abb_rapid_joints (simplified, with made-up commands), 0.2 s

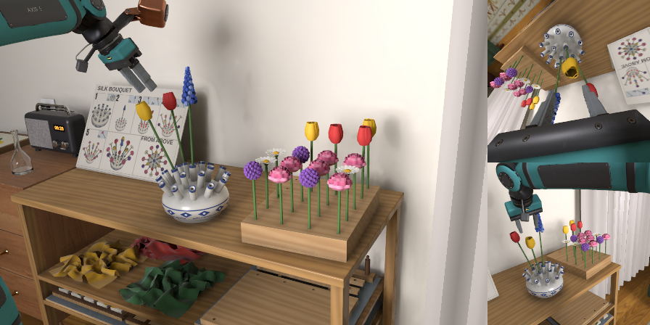R joints -89 -17 107 -26 70 35, 158 490 348, 42 35 -84, -81 55 -18, 50. Base. Camera 740 -611 570, -28 90 -34, 96 28 -6
MoveAbsJ [-89.4,-17.4,106.6,-26.0,70.2,35.1], v10, fine, tool0;
g_MoveTo 50.4;
Set_base [0.0,0.0,0.0];

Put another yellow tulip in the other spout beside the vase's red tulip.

MoveAbsJ [-83.8,-14.3,97.7,-22.3,73.8,27.7], v300, fine, tool0;
Set_base [0.2,-0.1,0.0];
